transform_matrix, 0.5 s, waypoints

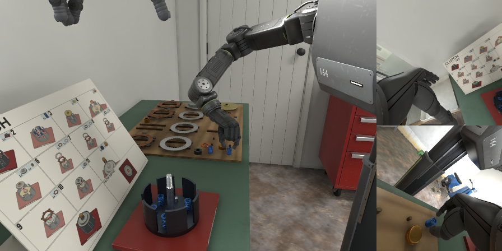R 323 -182 41, -1 24 -97, -74 65 16, 14, tips 13 21 104, 13 57 105, 6 37 63, -8 34 55, -18 33 50. L 538 223 420, 0 0 -100, -100 0 0, 81, tips 13 10 103, 18 -89 104, 3 -90 105, -11 -90 102, -24 -88 86. Base. Camera 477 526 410, -4 -92 -38, -100 5 -3
right matrix: -0.670 -0.742 -0.007 0.323 -0.722 0.649 0.238 -0.182 -0.172 0.165 -0.971 0.041; gripper: 0.014; thumb: 0.013 0.021 0.104; index: 0.013 0.057 0.105; middle: 0.006 0.037 0.063; ring: -0.008 0.034 0.055; little: -0.018 0.033 0.050
left matrix: 0.001 -1.000 -0.002 0.538 -1.000 -0.001 0.000 0.223 0.000 0.002 -1.000 0.420; gripper: 0.081; thumb: 0.013 0.010 0.103; index: 0.018 -0.089 0.104; middle: 0.003 -0.090 0.105; ring: -0.011 -0.090 0.102; little: -0.024 -0.088 0.086
base: 0.000 0.000 0.000

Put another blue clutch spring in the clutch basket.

right matrix: -0.668 -0.744 -0.011 0.322 -0.724 0.647 0.241 -0.182 -0.172 0.169 -0.971 0.035; gripper: 0.010; thumb: 0.013 0.025 0.104; index: 0.012 0.055 0.105
left matrix: 0.001 -1.000 -0.001 0.538 -1.000 -0.001 0.000 0.224 0.000 0.001 -1.000 0.420
